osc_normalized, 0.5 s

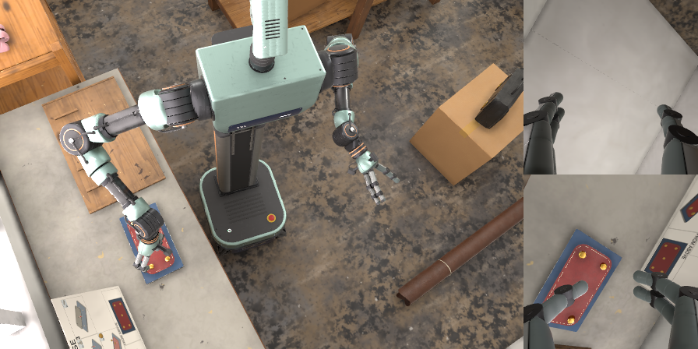R 340 -457 1016, 22 -18 -96, 68 -68 28, 59, tips 0 -39 138, 12 37 138, -12 38 138. L 385 370 1171, 90 36 -23, -43 78 -45, 126, tips 0 75 145, 12 -74 147, -12 -74 147. Base. Camera 694 -281 2539, -33 17 -93, 31 95 7

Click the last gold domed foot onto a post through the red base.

done
